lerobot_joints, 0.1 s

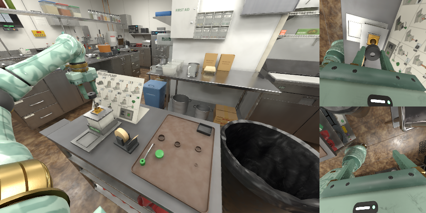R joints 19 137 -10 110 162 -93 35, 355 -446 297, 0 0 -100, 0 -100 0, 110. L joints 149 85 -120 82 146 -142 148, 391 600 245, 1 0 -100, 99 12 1, 42. Torso joints 293. Base. Head 31 34. Camera 160 46 497, 71 43 -56, 52 -85 0
{"right_j1.pos": 18.7, "right_j2.pos": 136.6, "right_j3.pos": -10.3, "right_j4.pos": 110.4, "right_j5.pos": 162.4, "right_j6.pos": -93.1, "right_j7.pos": 34.7, "right_grip.pos": 100, "left_j1.pos": 149.4, "left_j2.pos": 85.1, "left_j3.pos": -120.0, "left_j4.pos": 81.8, "left_j5.pos": 146.2, "left_j6.pos": -141.8, "left_j7.pos": 147.7, "left_grip.pos": 38, "t1.pos": 292.7, "forward.pos": 0.0, "left.pos": 0.0, "turn_left.pos": 0.0, "pan.pos": 31.5, "tilt.pos": 34.0}

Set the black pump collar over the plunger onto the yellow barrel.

{"right_j1.pos": 18.7, "right_j2.pos": 136.6, "right_j3.pos": -10.3, "right_j4.pos": 110.4, "right_j5.pos": 162.4, "right_j6.pos": -93.1, "right_j7.pos": 34.7, "right_grip.pos": 100, "left_j1.pos": 149.2, "left_j2.pos": 85.2, "left_j3.pos": -120.0, "left_j4.pos": 81.8, "left_j5.pos": 145.9, "left_j6.pos": -141.4, "left_j7.pos": 147.3, "left_grip.pos": 35, "t1.pos": 292.7, "forward.pos": -0.1, "left.pos": 0.0, "turn_left.pos": 0.0, "pan.pos": 31.3, "tilt.pos": 34.0}
